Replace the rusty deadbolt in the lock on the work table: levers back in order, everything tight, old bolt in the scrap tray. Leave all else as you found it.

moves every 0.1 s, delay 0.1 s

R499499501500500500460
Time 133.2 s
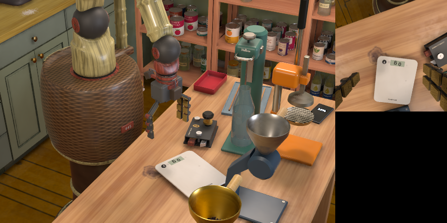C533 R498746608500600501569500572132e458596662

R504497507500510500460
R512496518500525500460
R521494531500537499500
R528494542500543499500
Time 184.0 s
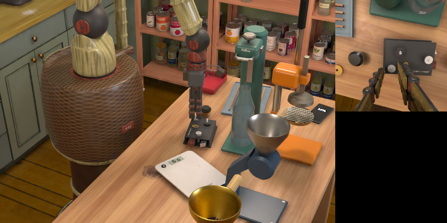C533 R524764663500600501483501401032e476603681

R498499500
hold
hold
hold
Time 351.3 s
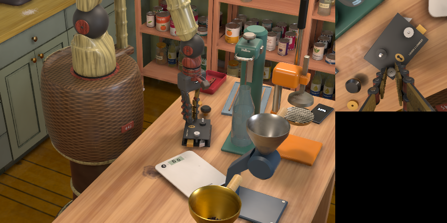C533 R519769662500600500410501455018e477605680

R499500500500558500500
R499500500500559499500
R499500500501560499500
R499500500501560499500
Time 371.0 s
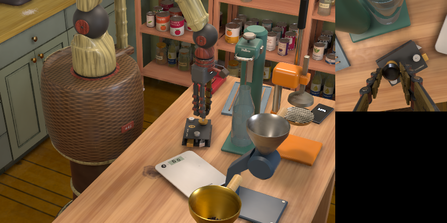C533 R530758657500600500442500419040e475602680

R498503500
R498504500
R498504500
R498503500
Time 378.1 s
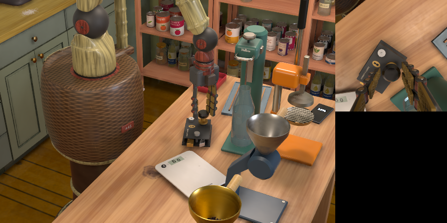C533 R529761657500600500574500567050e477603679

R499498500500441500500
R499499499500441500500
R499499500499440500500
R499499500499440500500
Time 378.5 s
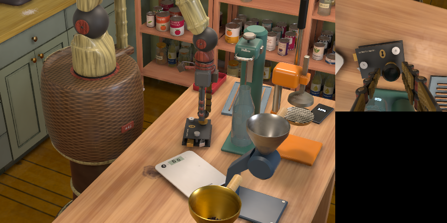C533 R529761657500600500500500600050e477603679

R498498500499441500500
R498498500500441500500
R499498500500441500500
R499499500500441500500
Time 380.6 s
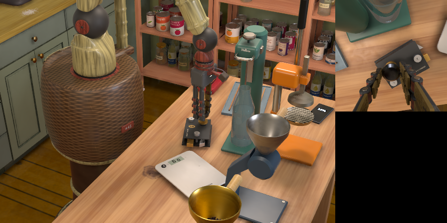C533 R529761657500600500441500419040e477603679

hold
R499498500500512500500
R499499500500534500500
R499499500500552499500
R499499500500559499500
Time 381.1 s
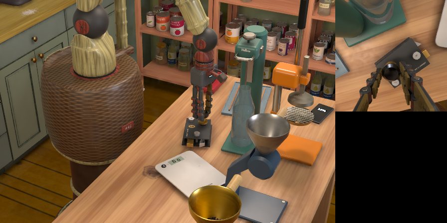C533 R529761657500600500420500440040e477603679

R499499500500551500500
R499499500500536500500
R498499500500525499500
R498499500500520499500
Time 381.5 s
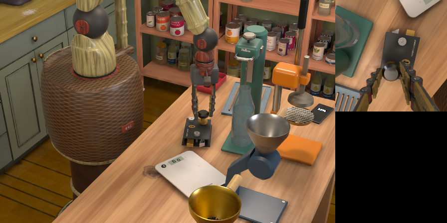C533 R529761657500600499400500499040e477603679

R498499500500519499500
R498499500500519499500
R498499500500528499500
R498499500500543499500
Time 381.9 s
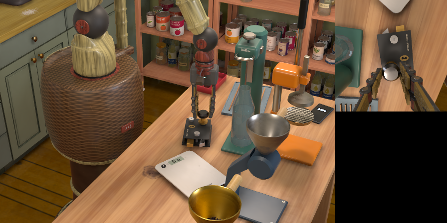C533 R530761657500600499404500527040e477603679

R498499500500554499500
R498499500500559499500
R498499500500560499500
R498499500500559499500
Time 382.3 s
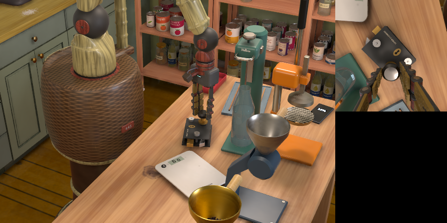C533 R530761657499600500449500586040e477603679

R498499500500559499500
R498499500500559499500
R498499501500551499500
R498499501500537500500
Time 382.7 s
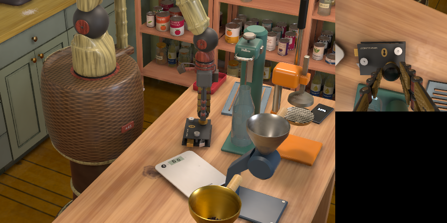C533 R530761656500600500528500596040e477603679

R498499501500525500500
R498499500500520500500
R498499500500519500500
R498499500500520500500
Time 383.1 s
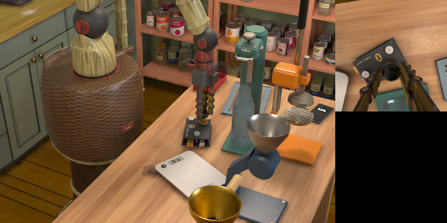C533 R529761656500600500561501579040e477604679

R498499501501528500500
R498499501501542500500
R498499501501554499500
R499499500500559499500
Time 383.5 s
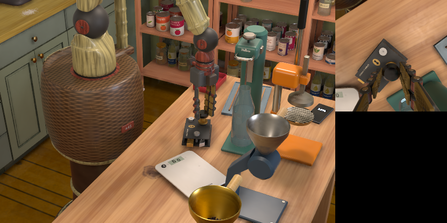C533 R529761657499600500591501542040e477604679

R499499500500560499500
R499499500500559499500
R499499500500559499500
R499499500500559499500
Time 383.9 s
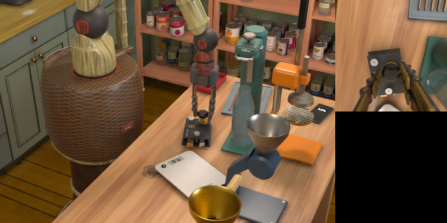C533 R529761657499600500592501461040e477604679

R499499500500560499500
R499499500500560499500
R499499500500551499500
R499499500500536499500
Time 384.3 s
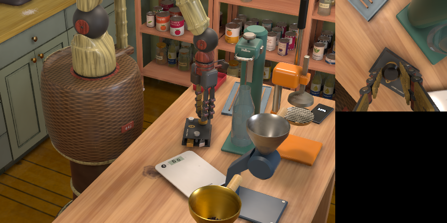C533 R529761657499600501533501406040e477604679

R500499500500524499500
R500499500500520499500
R500499500500520499500
R499499500500520499500
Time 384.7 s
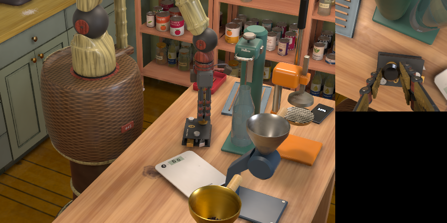C533 R529761657500600501497501400040e477604679

R499499500500515500500
R499499500500508500500
hold
hold
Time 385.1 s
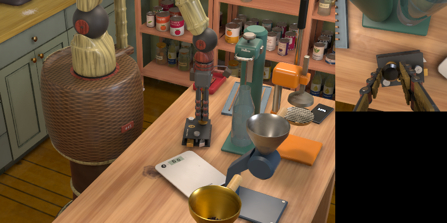C533 R529761657500600501479501402040e477604679

R499499500499499499510
hold
R499499500500500500500
hold
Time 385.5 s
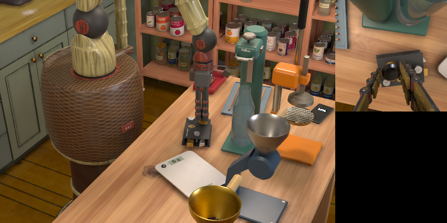C533 R529761657501600500480500402042e477604679

hold
hold
R498498500500496500500
R499498500500476500500
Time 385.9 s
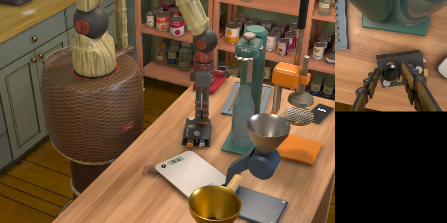C533 R529761657500600500480500402050e477604679

R499499500500455500500
R499499500499443500500
R498499500499441500500
R499498500500441500500
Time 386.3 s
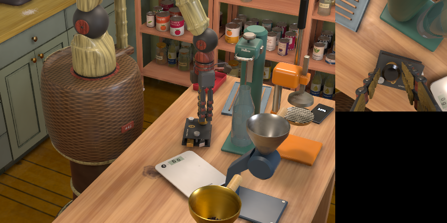C533 R529762657500600500541500409050e477604679

R499498500500441500500
R499498499500441500500
R498498500500440500500
R498498500500440500500
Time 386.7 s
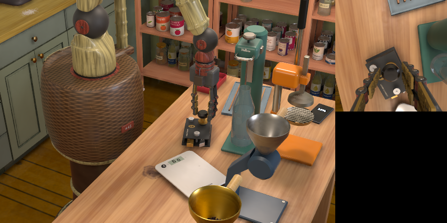C533 R529761657500600500595500469050e477604679

R498498500500441500500
R499498500500441500500
R499498500500441500500
R499499500499441500500
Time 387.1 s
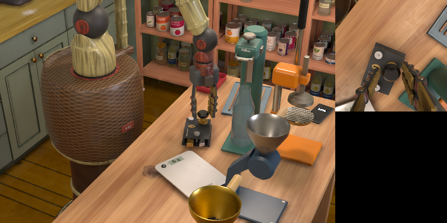C533 R529761657500600500587500550050e477604679

R498499500499441500500
R499498500499440500500
R499498500500440500500
R499498500500441500500
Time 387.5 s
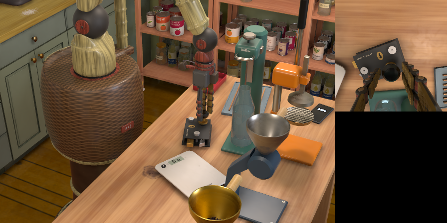C533 R529761657500600500521500598050e477603679

R498499500500441500500
R499498500499441500500
R499498500499441500500
R499498500499441500500
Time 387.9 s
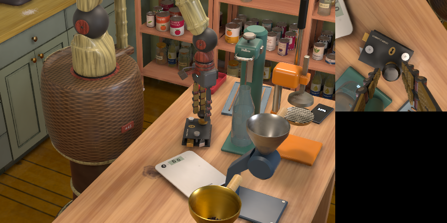C533 R529761657500600500442500581050e477603679

R498499500500440500500
R498499500500440500500
R499498500500441500500
R499498500499441500500
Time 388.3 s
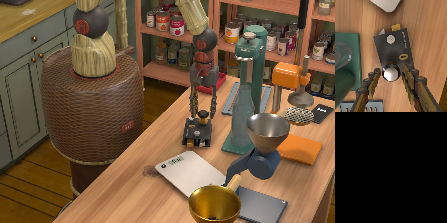C533 R529761657500600500401500511050e477603679

R499498500499441500500
R498498500500441500500
R499498500500444500500
R499498500500464500500
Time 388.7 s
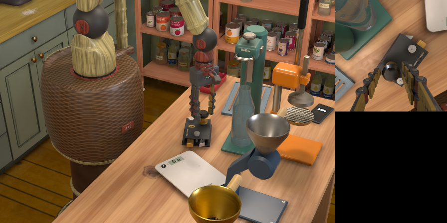C533 R529761657500600500425500434050e477603679

R499499500500485500500
hold
R498499500500500500486
R498498500
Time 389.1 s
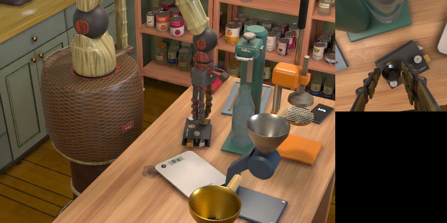C533 R529761657500600500442500419050e477603679

hold
hold
hold
hold
hold
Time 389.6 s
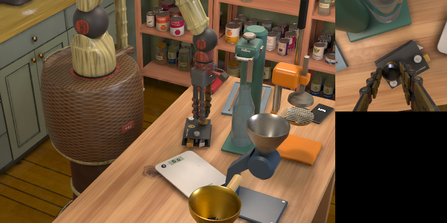C533 R529761657500600500442500419040e477603679

hold
R499499500500504500500
R499499500500523500500
R499499500500545499500
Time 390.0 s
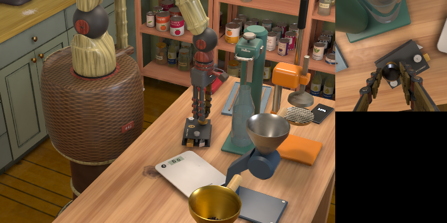C533 R529761657500600500432500426040e477603679

R499500500500557499500
R499500500500559499500
R499500500501559499500
R499500500501559499500
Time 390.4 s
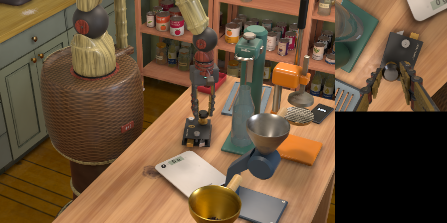C533 R529761657500600500400500498040e477603679

R499500500500560499500
R499500500500560499500
R499500500500559499500
R499500500500559499500
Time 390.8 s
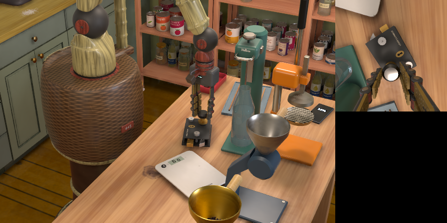C533 R529761657499600500432500573040e477604679

R499500500500560499500
R499500500500560499500
R499500500500559499500
R499500500500559499500
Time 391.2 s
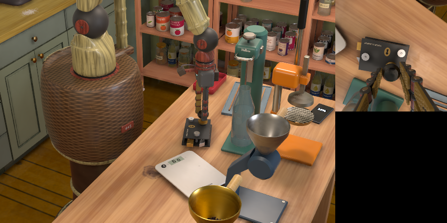C533 R529761657499600500509500600040e477604679

R499500500500559499500
R499500500500560499500
R499500500500560499500
R499500500500560499500
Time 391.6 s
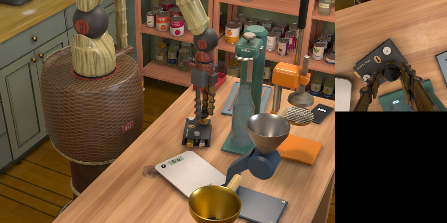C533 R529761657499600500580501560040e477604679

R499500500500559499500
R499500500500559499500
R499500500500559499500
R499500500500560499500
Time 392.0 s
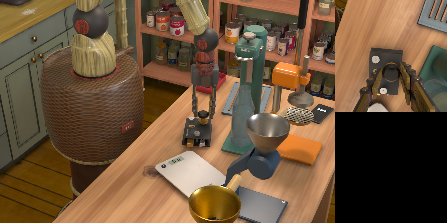C533 R529761657499600500598501481040e477604679

R499500500500560499500
R499500500500560499500
R499500500500559499500
R499500500500559499500
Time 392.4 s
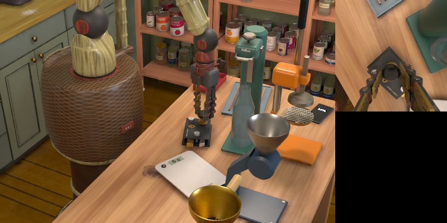C533 R529761657499600501552501414040e477604679

R499500500500560499500
R499500500500556499500
R499500500499536500500
R499500500499515500500
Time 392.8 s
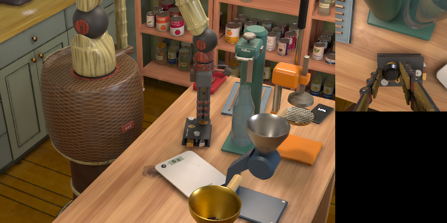C533 R529761657500600501482501402040e477604679

hold
hold
R499498500500500500500
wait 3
R499498500500500500510
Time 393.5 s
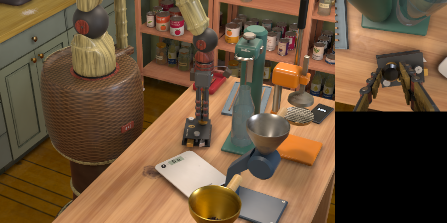C533 R529761657500600501479500402040e477604679

hold
hold
hold
R498499500
hold
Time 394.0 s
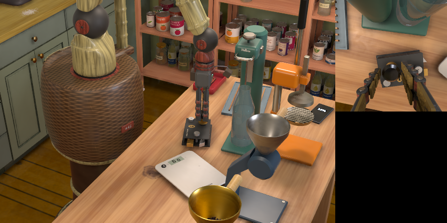C533 R530761657500600500479500402050e477604679

R498499500500498500500
R499499500500480499500
R499499500500458499500
R498499500499445500500
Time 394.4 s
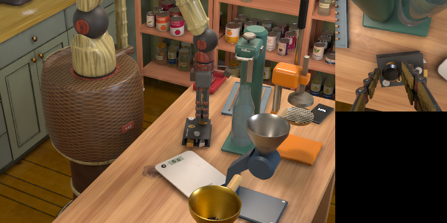C533 R530762657500600501497501400050e477604679

R498499500499441500500
R498499500500440500500
R499498500500441500500
R499498500500441500500
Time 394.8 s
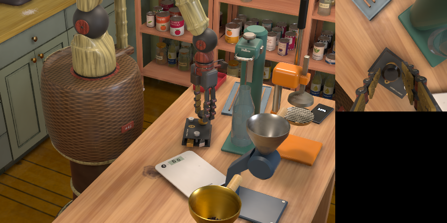C533 R529762657500600500572500430050e477604679

R499498500500441500500
R498498500500441500500
R498498500499440500500
R498498500499440500500
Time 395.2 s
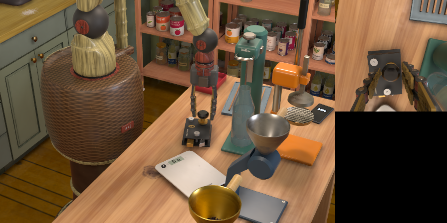C533 R529761657500600500599500517050e477604679

R499499500500441500500
R499499500500441500500
R499499500499441500500
R498498500499441500500
